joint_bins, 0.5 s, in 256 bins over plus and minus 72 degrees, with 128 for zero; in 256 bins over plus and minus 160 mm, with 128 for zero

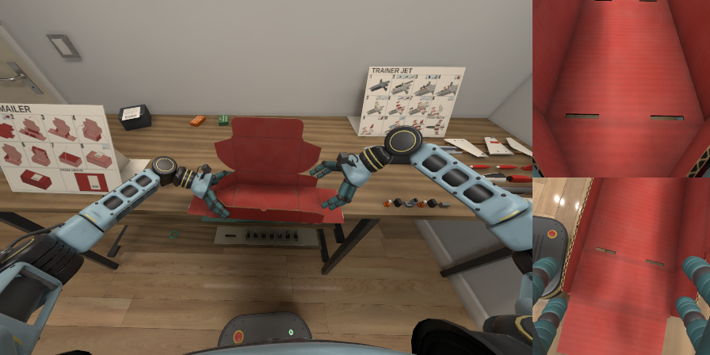R joints 41 66 -38 110 105 -76 26, 445 -197 926, 5 62 -78, 99 9 14, 94, tips 19 -55 131, 19 55 131, -19 55 131, -19 -55 131. L joints 49 41 -59 76 121 -69 6, 502 89 844, -10 -86 -50, -99 12 0, 112, tips 19 86 119, 19 -81 122, -19 -73 126, -19 76 125. Torso joints 643. Base. Head -4 48. Camera 129 -6 1342, 67 -4 -74, -7 -100 0

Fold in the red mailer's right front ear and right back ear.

75 156 136 125 192 173 76 216 128 128 128 128 128 128 128 128 128 128 128 128 128 128 128 128 128 128 128 255 128 128 128 128 128 128 128 128 128 128 128 128 128 128 128 128 128 128
